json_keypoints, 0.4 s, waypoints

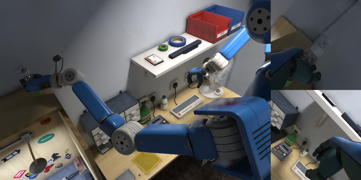R 439 -251 1207, 0 0 -100, 99 -10 0, 40, tips 15 19 125, 21 74 125, 4 74 125. L 837 474 1517, 99 12 -3, 13 -99 10, 0, tips 13 -42 122, 19 -35 76, 5 -33 73. Base. Camera 29 584 1975, 56 -50 -66, -72 -69 -9
{"right": {"points": [438.9, -251.4, 1327.1, 408.8, -248.4, 1207.2, 468.7, -254.5, 1207.1], "thumb": [14.6, 19.1, 124.7], "index": [21.4, 74.5, 125.4], "middle": [3.8, 74.3, 125.4]}, "left": {"points": [717.8, 459.0, 1521.4, 838.0, 464.0, 1518.3, 835.5, 483.7, 1516.2], "thumb": [12.7, -42.3, 122.0], "index": [19.4, -34.9, 76.4], "middle": [5.1, -32.8, 73.4]}, "base": [0.0, 0.0, 0.000]}

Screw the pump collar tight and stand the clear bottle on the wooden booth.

{"right": {"points": [438.5, -251.9, 1327.2, 408.3, -248.8, 1207.2, 468.4, -254.9, 1207.1], "thumb": [14.7, 19.1, 124.8], "index": [21.4, 74.4, 125.4], "middle": [3.8, 74.3, 125.3]}, "left": {"points": [719.5, 460.7, 1503.2, 839.8, 466.2, 1500.0, 837.1, 486.0, 1498.0], "thumb": [13.1, -49.7, 120.0], "index": [19.1, -33.8, 70.8], "middle": [5.7, -33.5, 69.3]}}
